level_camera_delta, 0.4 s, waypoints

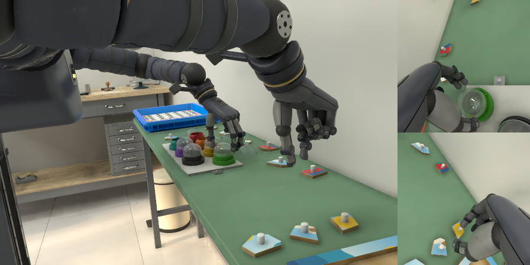R 148 164 505, 0 100 0, 74 0 67, 12, tips 15 28 124, 15 66 125, 7 44 74, -10 41 66, -21 39 60. L 51 243 884, 0 100 0, -77 0 64, 61, tips 15 -9 125, 24 -84 126, 7 -85 126, -10 -41 65, -22 -40 57. Base. Camera 301, -2 22 97, 100 8 0

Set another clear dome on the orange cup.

R500500500500500500501t500500500i500500500m500500500r500500500l500500500 L582487576500461500504t500502500i500498500m500498500r500501501l501501502 B500500500
